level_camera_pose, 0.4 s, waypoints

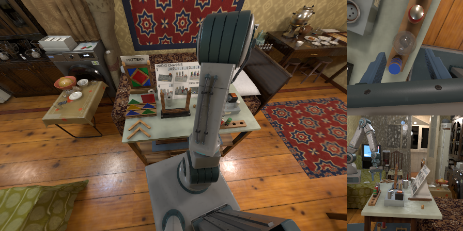R 264 622 440, 22 97 13, 54 0 -84, 63. Base. Camera 767, 0 81 59, 100 0 0
R566655360522597513554500416063 B500500500

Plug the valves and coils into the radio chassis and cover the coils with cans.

R570667362
